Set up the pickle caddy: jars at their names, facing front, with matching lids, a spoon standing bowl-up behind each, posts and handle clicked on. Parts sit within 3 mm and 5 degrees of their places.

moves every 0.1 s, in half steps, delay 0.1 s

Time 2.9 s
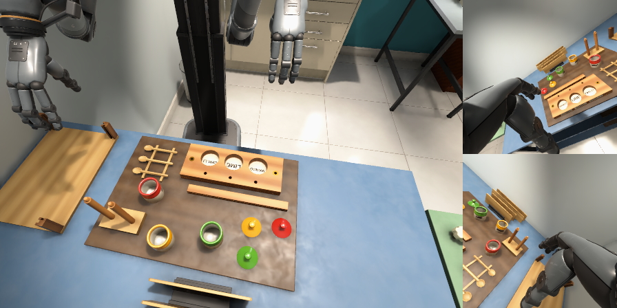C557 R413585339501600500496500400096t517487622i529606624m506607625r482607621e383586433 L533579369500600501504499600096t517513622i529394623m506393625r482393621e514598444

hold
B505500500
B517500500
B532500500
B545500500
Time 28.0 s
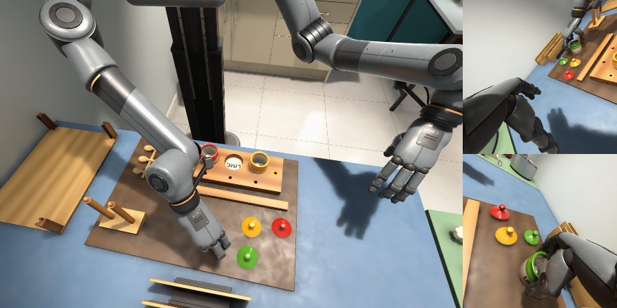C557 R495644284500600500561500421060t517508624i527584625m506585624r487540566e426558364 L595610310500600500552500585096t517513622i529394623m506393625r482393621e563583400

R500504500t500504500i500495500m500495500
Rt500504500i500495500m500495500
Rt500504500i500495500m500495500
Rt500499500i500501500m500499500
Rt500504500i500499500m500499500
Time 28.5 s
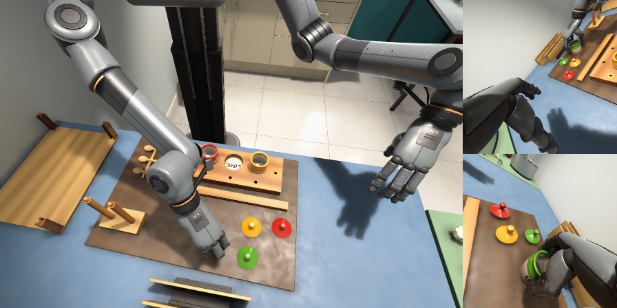C557 R495645284500600500561500421053t517510624i527579625m506579625r487540566e426558364 L595610310500600500552500585096t517513622i529394623m506393625r482393621e563583400

Rt501509500i500497500m500498500r500500498
Rt501512499i500495499m500496499r500500497
hold
Rt500511499i499493499m500494499r500500497
Rr500500497
R500500500
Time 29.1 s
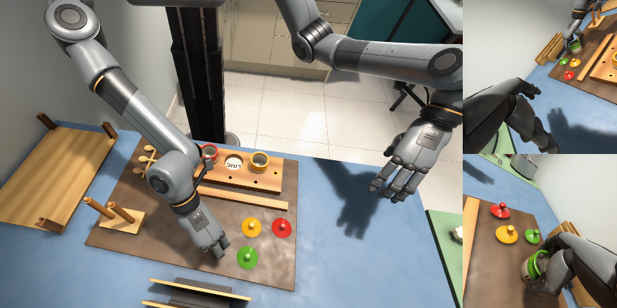C557 R495645284500600500561500421051t517512624i527580624m506580624r487540563e426558364 L595610310500600500552500585096t517513622i529394623m506393625r482393621e563583400

Rr500500497
hold
hold
R499474502t501511499r500501498
R501448509500502500500e450468475
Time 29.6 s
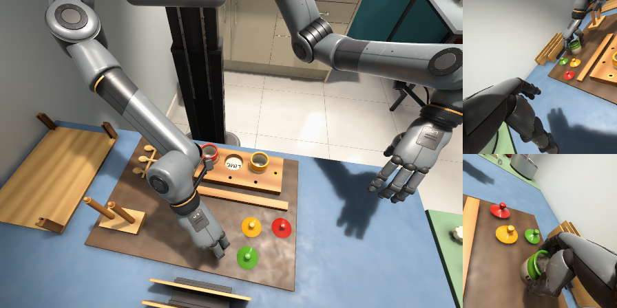C557 R495644284499600500561500421051t516512624i527579624m506579625r487540559e424558364 L595610310500600500552500585096t517513622i529394623m506393625r482393621e563583400

R507436531500512500500
R515438560500522500500t502511499r500501499
R520452584500530500500
R524472596501536498500
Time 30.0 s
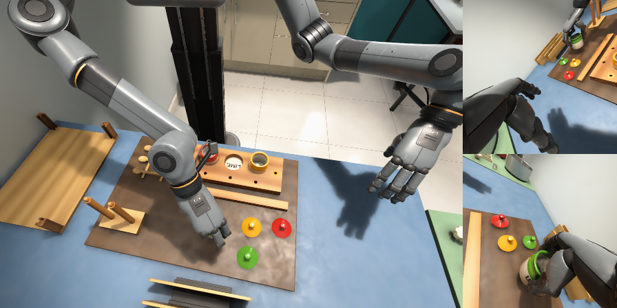C557 R496633290499600500554500416051t516512624i527579624m506579625r487541558e414553361 L595610310500600500552500585096t517513622i529394623m506393625r482393621e563583400

R525488599501538498500e487524512
R525496599500538500500e506526513
R526502601502536501500e517530516
R526504601502536501500e527534518
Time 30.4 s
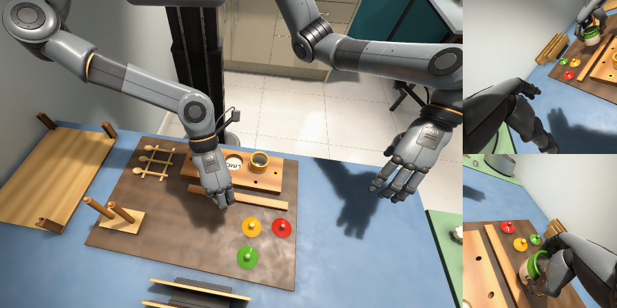C557 R502629313500600499526499403051t517512624i527579624m506579625r487542557e411559364 L595610310500600500552500585096t517513622i529394623m506393625r482393621e563583400

R525506599501536503500e537536521
R524510594501536503500e541538525
R520518579500530500500e539534527
R515526560500522500500
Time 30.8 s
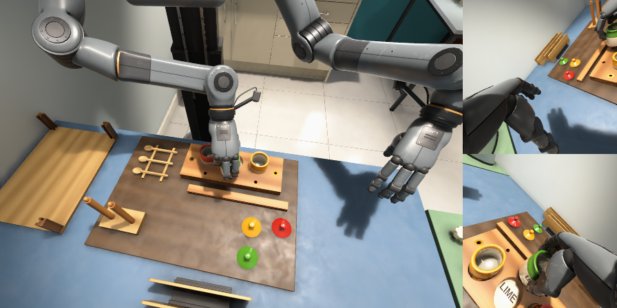C557 R507629331500600499502499400051t517512624i527579624m506579625r487542557e416565367 L595610310500600500552500585096t517513622i529394623m506393625r482393621e563583400

R507526535502512501500
R502522516
R500514504
hold
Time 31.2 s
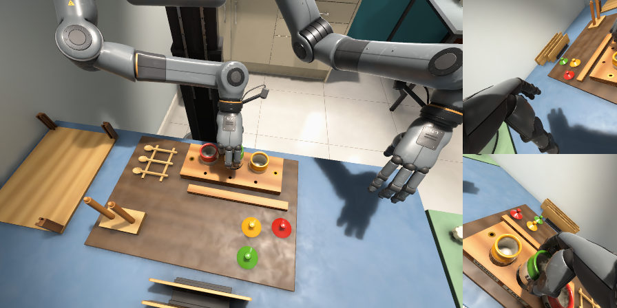C557 R509635340500600500492500400051t517512624i527579624m506579625r487542557e421570371 L595610310500600500552500585096t517513622i529394623m506393625r482393621e563583400

hold
hold
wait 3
Rt500511499r500501499
R499498502
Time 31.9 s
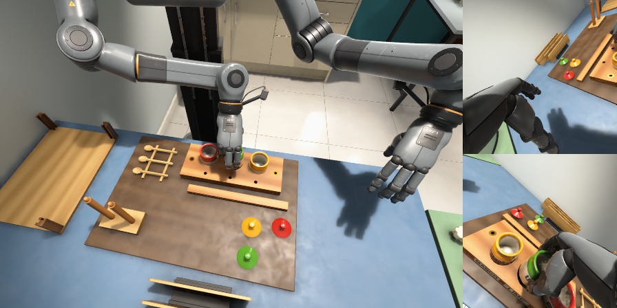C557 R509635340500600500492500400051t517512624i527579624m506579625r487542557e421570371 L595610310500600500552500585096t517513622i529394623m506393625r482393621e563583400

hold
R500498500500502500500
R500500500499502502500
R499500502500504504500
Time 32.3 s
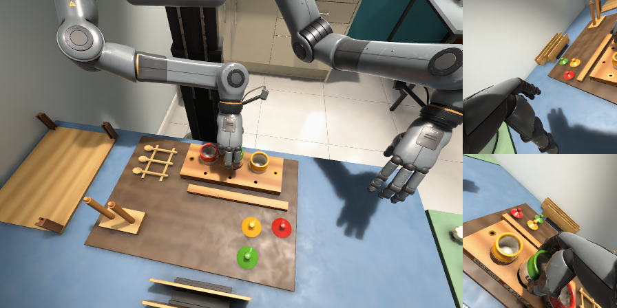C557 R509635340500600500491500400051t516512624i526579624m506579625r486543556e421570371 L595610310500600500552500585096t517513622i529394623m506393625r482393621e563583400

R498498504500506506500
R499500502
R500506500
R500512500
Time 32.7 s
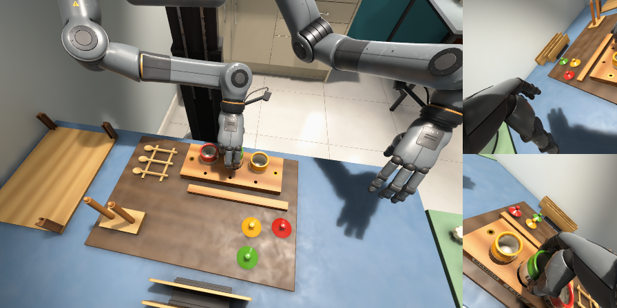C557 R509636340497600500488499401051t516512624i526579624m506579625r486543556e423571372 L595610310500600500552500585096t517513622i529394623m506393625r482393621e563583400

R499516502
R497518501
R500518500
R500516500
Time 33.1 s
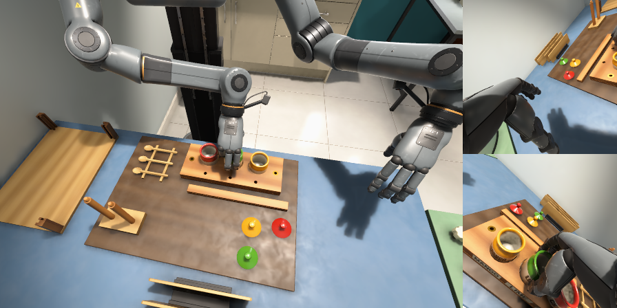C557 R509640340497600500488499401051t516512624i526579624m506579625r486543556e424572373 L595610310500600500552500585096t517513622i529394623m506393625r482393621e563583400

R499512502
R497508501
R500506500
hold
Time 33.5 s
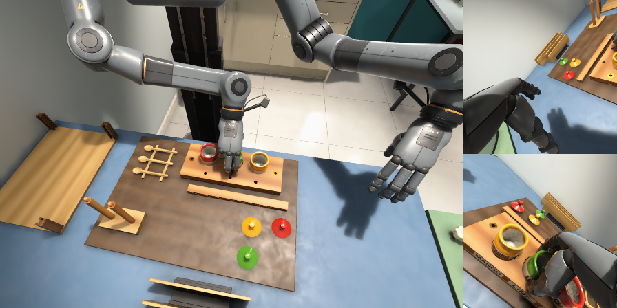C557 R509642340497600500488499401051t516512624i526579624m506579625r486543556e424572374 L595610310500600500552500585096t517513622i529394623m506393625r482393621e563583400

hold
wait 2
Lr501508501
Lr503537497
Lr505563472
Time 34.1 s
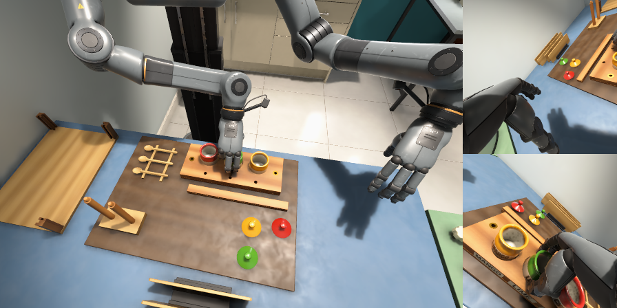C557 R509642340497600500488500401051t516512623i526579624m506579625r486543556e424573374 L595610310500600500552500585096t517513622i529394623m506393625r482394621e563583400

Lr504556453
Lr502530451
hold
Lr500500489
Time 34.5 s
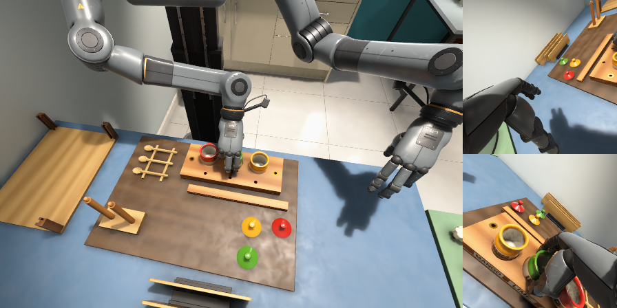C557 R509642340497600500488500401051t516512623i526579624m506579625r486543556e424573374 L595610310500600500552500585096t517513622i529394623m506393625r487460579e563583400

Lr500500496
Rt501506500i500497500m500497499 L488502493t500495501i499505501m500506500
R500500500t500501500i500499500m500499500 L466508482500498500500t500489502i499511501m500511500
Rt500499500i500501500m500501500 L445512471500496500500t500487502i499511501m500512500
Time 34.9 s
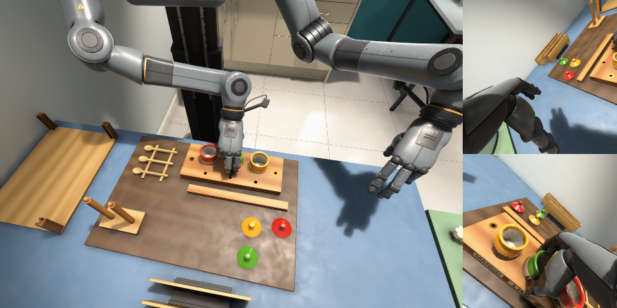C557 R509642340497600500488499401051t516512624i527579624m506580625r486543556e424572374 L593610309500600500552500585096t517511622i529397624m506396625r487460567e562584400

Rt500498500i500502500m500502500 L431516463500496500500t500488501i499512500m500512500
R498484499t500498500i500502500m500502500e499490491 L423520460500496500500i499512500m500512500
R500458500t500497500i500503500m500503500e493484484 L422522458497496501500i499511500m500512500
R489434495500502500500t500493500i501508500m500509500r500499504e480482481 L422522458497496501500t500497498i499511500m500512500
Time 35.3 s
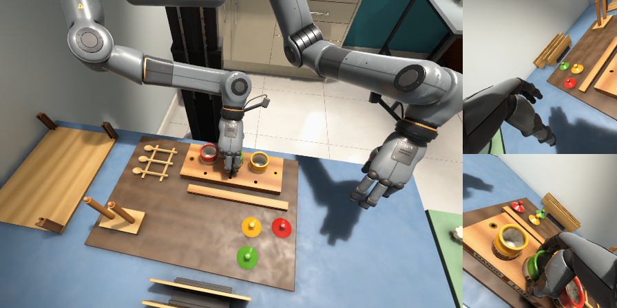C557 R509639340497600500488499401056t516509624i527581624m506582625r486543556e424571372 L578614302500600500549500587068t517497625i527413625m506412625r487460567e554587398

R468422489500506500500t501493500i501509500m500509500r500497506e461482478 L421522459500496500500t500492499i499512500m500512500
R443428481501508498500t501495500r500498507e444482479 L423520460500496500500t500489500i499510500m500510500
R423444477503510499500r500499506e428486486 L421520459500496500500t500488500i500505500m500505500
R409458474500512500500r500500505e421488492 L421520459500496500500t500489500i500502500m500503500
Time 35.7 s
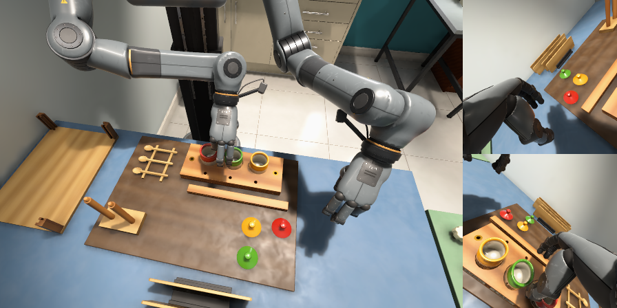C557 R500624337498600500484500401071t517503624i528590624m506590625r487540563e412567368 L561619293500600500547500588047t517489624i526426625m506425625r487460567e546589394

R405464472500512500500e419486497 L423524460500496500500t500490499i499506499m500506499r500500499
R406466471500512500500e419484504 L424522458498496499500t500501500i500501500m500501500r500499500
R406466471500512500500e419482508 L423522460498494499500t500498500
R405468472500512500500e422480511 L423520460
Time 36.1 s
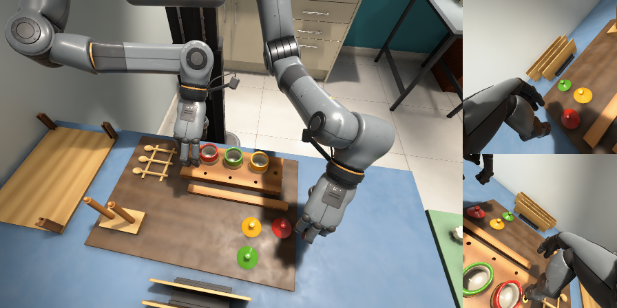C557 R480616332499600500475500403072t517502624i528591624m506591625r487540566e394564369 L544624284500600500544500590035t517481623i526429625m506429624r487460567e538589389

R405466472501512498500e422478516 L423522460499496502500t500498500e479492478
R405468472501512498500e427476520 L423522460500496500500e486488477
R408470471500512500500e431474522 L425526461500496500500e491486475
R415480474500512500500e441478523 L433532464497496501500e485486474
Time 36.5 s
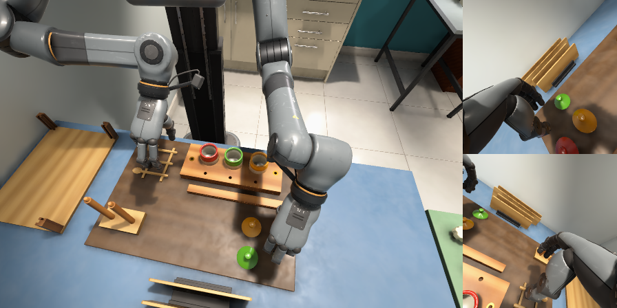C557 R459609326500600500467500406072t517502624i528591624m506591625r487540567e377559374 L527629276500600501541499591035t517479623i526428625m506427625r487459567e534586384

R429494478500510500500e453484524 L445538471497496501500e481488477
R450506484500506500500 L459536479e490488483
R474516494500504500500 L479528489500498500500e502492490
R490516498 L495520496e506498496
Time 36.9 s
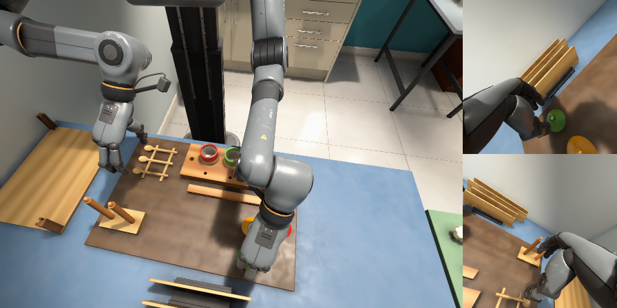C557 R446608322501600501461501408072t517502624i528591624m506591625r487540567e370556378 L516636270500600500539500592035t517479623i526428625m506427625r487459567e532583380

Le503500499
L502502501
R500500500
hold
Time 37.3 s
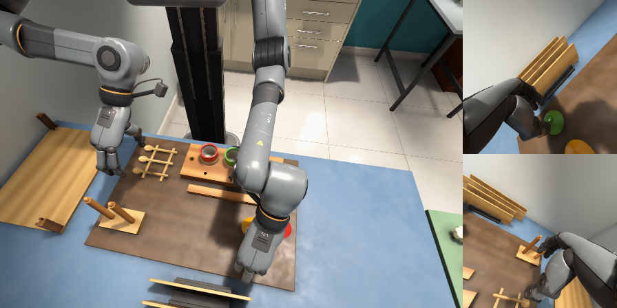C557 R445610322500600500460501408072t517502624i528591624m506591625r487540567e370557379 L516638270500600500538500592035t517479623i526428625m506427625r487459567e532583380

hold
hold
L500510500t500495500i499506500m500505500
L499522502
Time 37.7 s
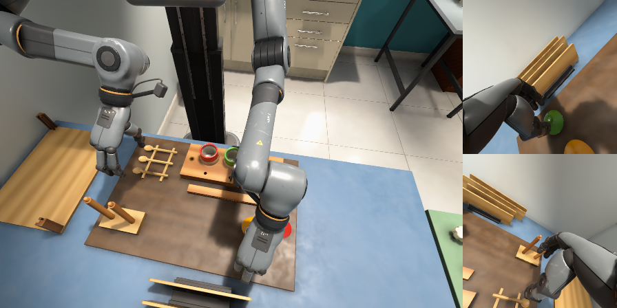C557 R445610321500600500460501408072t517502624i528591624m506591625r487540567e370557378 L516638270500600500538500592035t517479623i526428625m506427625r487459567e532583379

L499528502i499506500m500505500
L500526500t500496500i499506500m500505500
L500520500t500496500i499506500m500505500
L500514500i499506500m500505500
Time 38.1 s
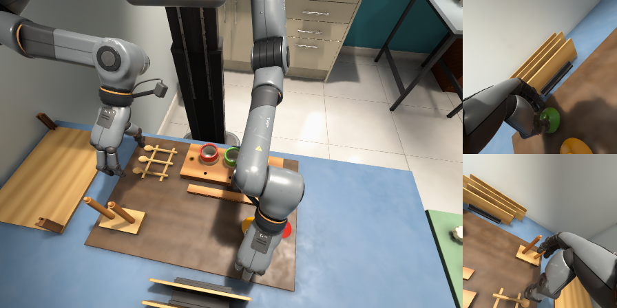C557 R445610321500600500460501408072t517502624i528591624m506591625r487540567e370557378 L516644270500600500539500592022t517474624i525436625m506434625r487459567e531583379

L499508502t500496500i499506500m500505500
L500502500t500496500i499506500m500505500
Lt500496500i499507500m500505500
Lt499500500i500502499m500505500
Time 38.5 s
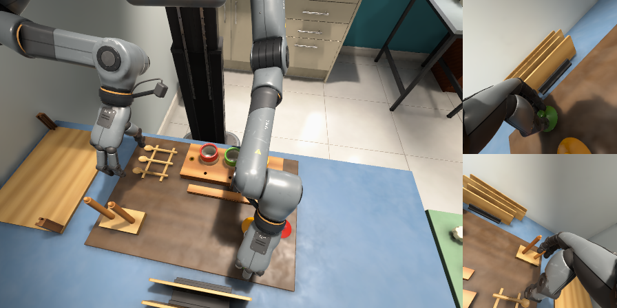C557 R445610321500600500460501408072t517502624i528591624m506591625r487540567e370557379 L516645270500600500539500592013t517470624i524442626m506440625r487459567e531583379

Lm500505500
Lt500497500i500504499m500501500
Lt501491498i499507499m500501499r500500499
Lt502487497i499508498m500503498r500500497
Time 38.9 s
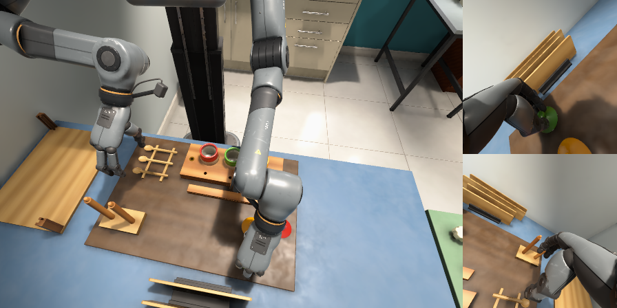C557 R445610321500600500460501408072t517502624i528591624m506591625r487540567e370557379 L516645270500600500539500592011t516471624i524444625m506443625r487459567e531583379

L499496502
L498474504t502488497i499508498m500505498r500500497
L498446510i499508498r500500497
L495432535t502488497r500500497
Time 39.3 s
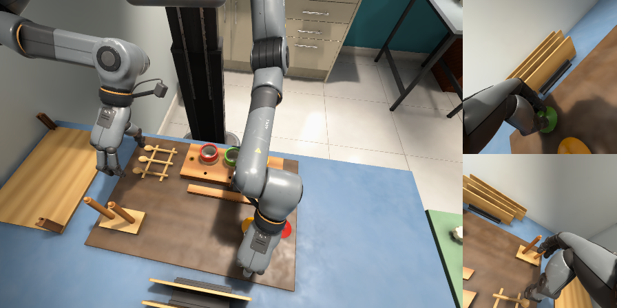C557 R445610321500600500460501408072t517502624i528591624m506591625r487540567e370557379 L516642270500600500538500592009t517469624i524444626m506443625r487459564e532584381

L492432563t502487496m500505497r500500497
L490444584t502485496i499509496m500506497r500500497
L488460592t502484495i499510496
L486474598r500499497
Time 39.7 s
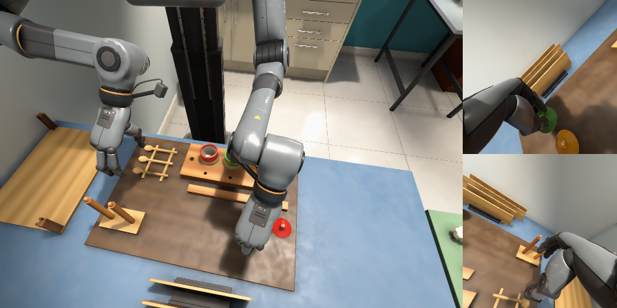C557 R445610321500600500460501408072t517502624i528591624m506591625r487540567e370557379 L515629284500600499538501592009t517469624i524445626m506443624r487459560e535593396

L485480600t502485496e517526585
L485482602r500499498e528518585
L486484602e522514584
L486486602
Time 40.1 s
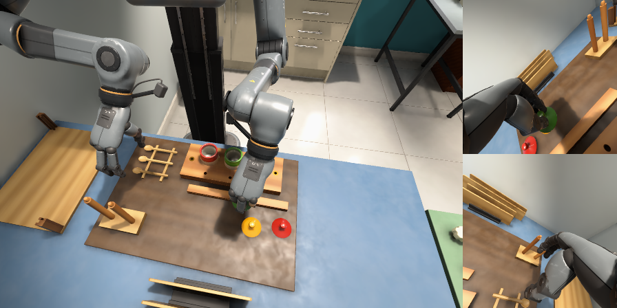C557 R445610321500600501460501408072t517502624i528591624m506591625r487540567e370557378 L512624306500600499538501592008t516469624i524445626m506443624r487458557e540597415

L485486602
L485486600
L486492594
L490504578
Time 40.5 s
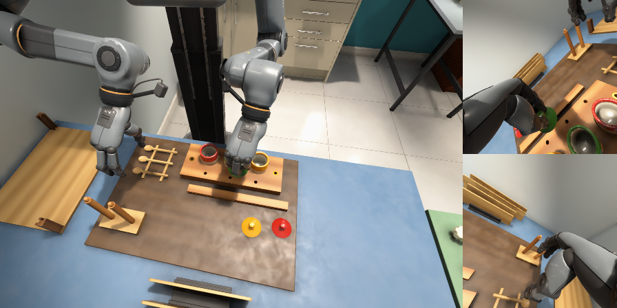C557 R445610321500600500460501408072t517502624i528591624m506591625r487540567e370557378 L510621325500600499538501592008t516469624i524445626m506443624r487458557e540598429

L492514562
L494518536
L498520516
L498514504
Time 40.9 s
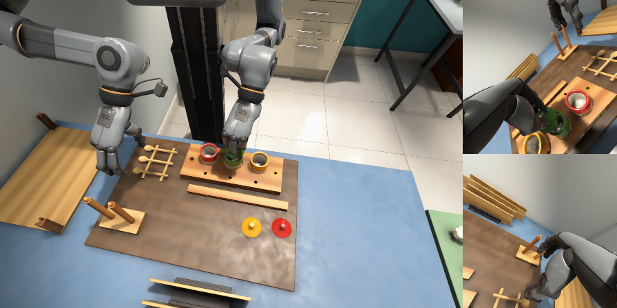C557 R445610322500600500460500408072t517502624i528591624m506591625r487540567e370557378 L508623338500600500538500592008t516469624i524445626m506443624r487458557e540596443

hold
L500502500
hold
hold
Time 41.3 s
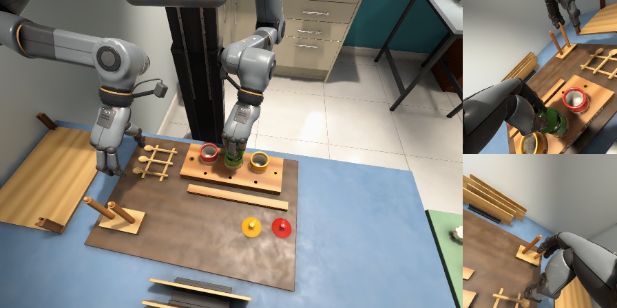C557 R445610321500600500460501408072t517502624i528591624m506591625r487540567e370557378 L508625339500600500539500592008t516469624i524445626m506443624r487458557e540596444

hold
L498502504498500506500
L498506506496500509500
L500508506
L501508503
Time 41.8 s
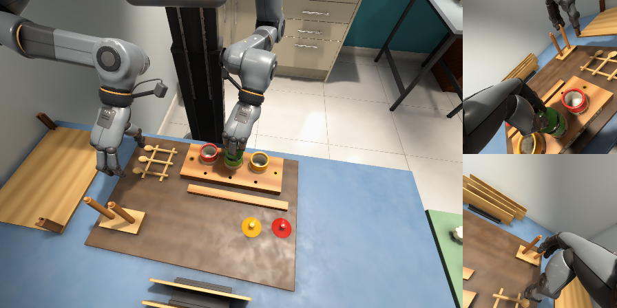C557 R445610321500600500460501408072t517502624i528591624m506591625r487540567e370557378 L508626339496600499539503592008t516469624i524445626m506443624r487458557e540596447

L500510500
L500512500
L500512500t503484496r500499499
L500508500
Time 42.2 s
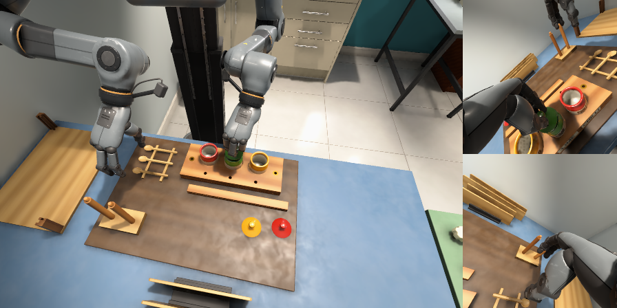C557 R445610321500600500460501408072t517502624i528591624m506591625r487540567e370557378 L508628339496600499539503592008t516469624i524445626m506443624r487458557e540596447

hold
hold
hold
Lt501492498i500505499m500503499
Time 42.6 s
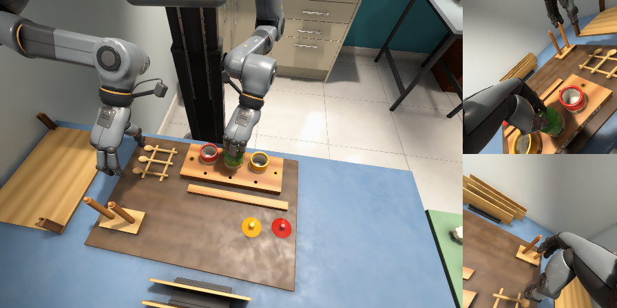C557 R445610321500600500460501408072t517502624i528591624m506591625r487540567e370557378 L508629339496600498539503592008t517469624i524445626m506443624r486457556e540596447

Lt500500499i500501500m500501500
Lt500501500i500499500m500499500
Lt500502500i500499499m500498499
Lt500501500i500498499m500497499
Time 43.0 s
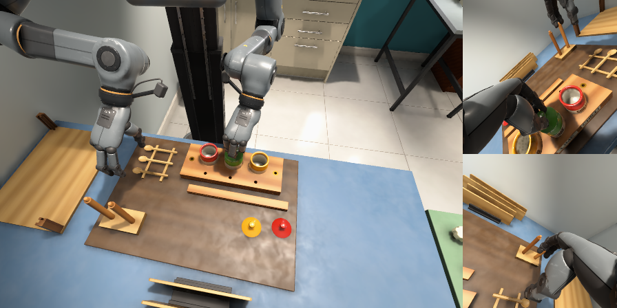C557 R445610321500600500460501408072t517502624i528591624m506591625r487540567e370557378 L508629339496600498539503592012t516471624i524444626m506442625r486457556e540595447

Lt500502500i500497500m500497500
Lt500506499i501488499m500492500r500502504
Lt500511499i502484499m500488500r500503506
Lt500507499i501487499m500489500r500502508
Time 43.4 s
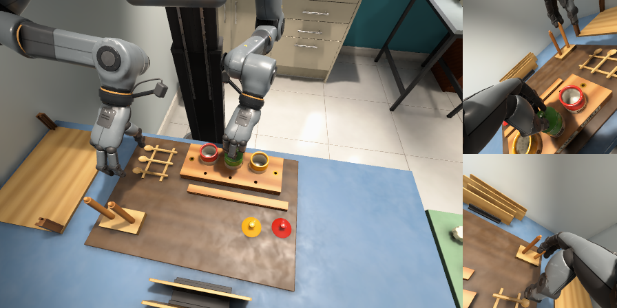C557 R445610321500600500460501408072t517502624i528591624m506591625r487540567e370557378 L508629339496600498539503592022t516475624i525437625m506436624r487458558e540595447

Lt500503500
Lr500500505
hold
hold
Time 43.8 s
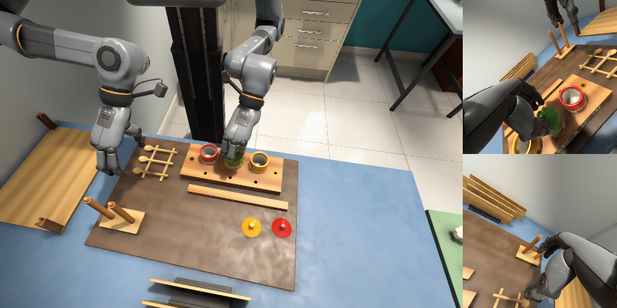C557 R445610321500600500460501408072t517502624i528591624m506591625r487540567e370557378 L508629339496600498539503592036t516480623i526427624m506427624r487460565e540596447

Li500501500
L500486500
L500462500
L505448483
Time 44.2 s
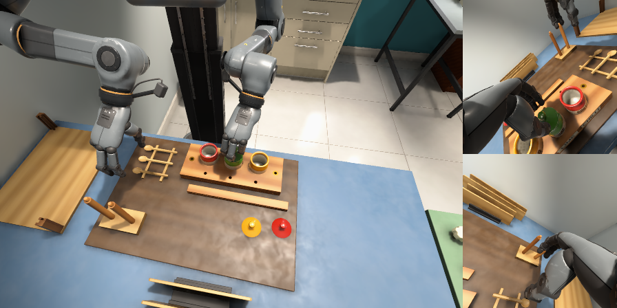C557 R445610321500600500460501408072t517502624i528591624m506591625r487540567e370557378 L508625339496600498538503592036t516480623i526428624m506427624r487460567e540596446

L512448453
L519466428501500498500
L522496414e502508410
L522518408502500496500e500502416
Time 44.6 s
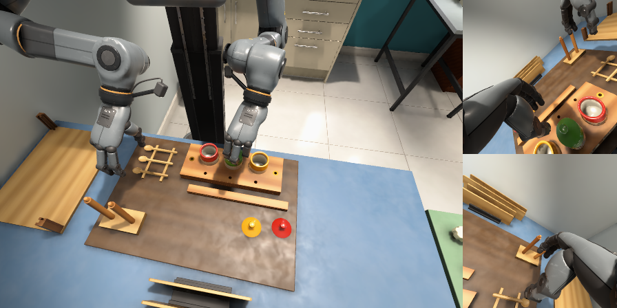C557 R445610322500600500460500408072t517502624i528591624m506591625r487540567e370557378 L511618328497600499538502592036t516480623i526428624m506427624r487460567e542597435

L522528409e503498419
L523532412501500498500e506494422
L523536412501500498500e502490425
L524538415499500497500
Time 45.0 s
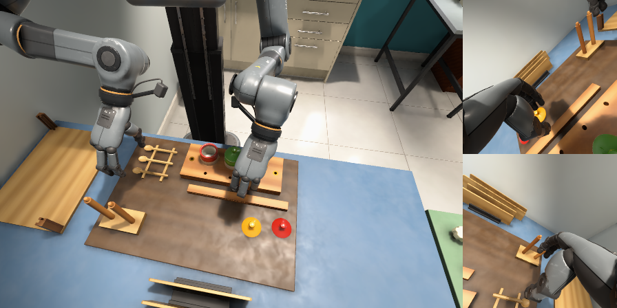C557 R445610322500600500460500408072t517502624i528591624m506591625r487540567e370557379 L516625306498600501539500592036t516480623i526428624m506427624r487460567e542596413

L520540420499500497500
L517542431499500497500
L515542448
L508538469
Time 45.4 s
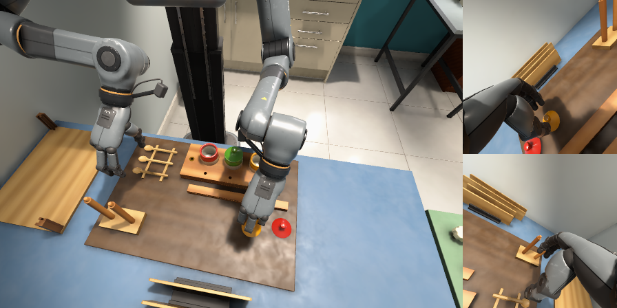C557 R445610321500600500460501408072t517502624i528591624m506591625r487540567e370557379 L519634291500600501539499592036t516480623i526428624m506427624r487460567e541593400

L503528486
L502518496
hold
L500504500
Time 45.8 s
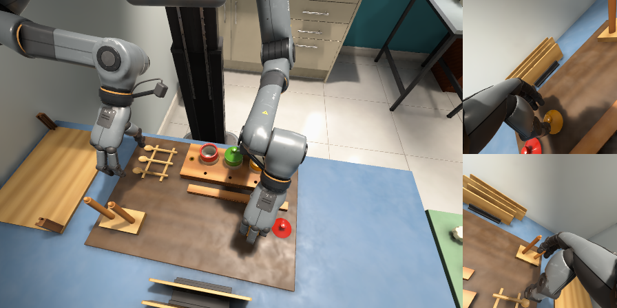C557 R445610321500600500460501408072t517502624i528591624m506591625r487540567e370557379 L520638289500600501539500592036t516480623i526428624m506427624r487460567e541593399

hold
hold
hold
L499510502501500498500t500497500i500502500m500503500
L499520502t500495500i500504500m500505500
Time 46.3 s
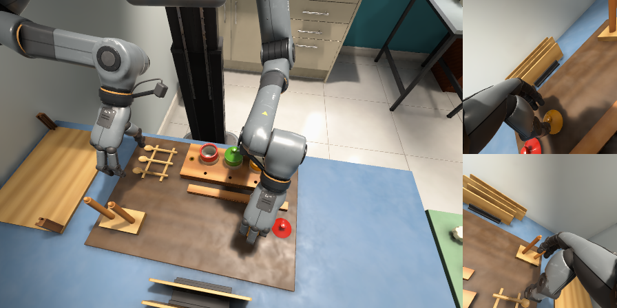C557 R445610321500600500460501408072t517502624i528591624m506591625r487540567e370557378 L520638289500600500539500592036t516480623i526428624m506427624r487460567e541593399

L500526500
L500526500t500496500i500504500m500505500
L500522500500498500500t500496500i500504500m500505500
L500516500t500496500i500504500m500505500
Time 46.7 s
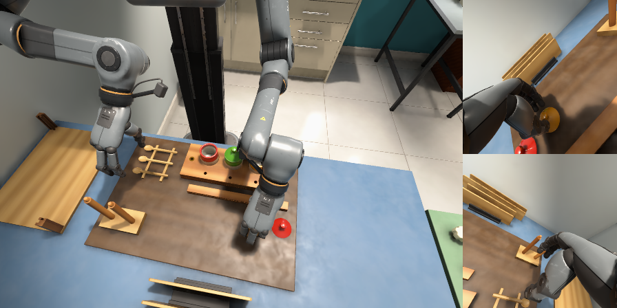C557 R445610321500600500460501408072t517502624i528591624m506591625r487540567e370557379 L520644289501600501539499592025t516474623i525432624m506433624r487460567e540593399

Lt500496500i500504500m500505500
Lt500496500i500504500m500505500
Lt500496500i500504500m500505500
Lt500496500i500504500m500505500
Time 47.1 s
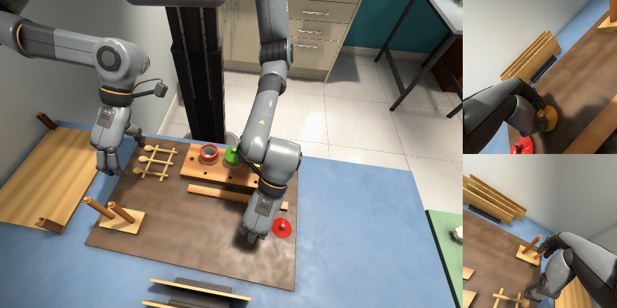C557 R445610321500600500460501408072t517502624i528591624m506591625r487540567e370557379 L520645289501600501538499593015t517470624i525437624m506439625r487460567e539593399

Lt500495500i500504500m500505500
Lt500501500i500505500m500500499
Lt500498499i500501500m500501499
Lt501493498i500502499m500504498r500500499
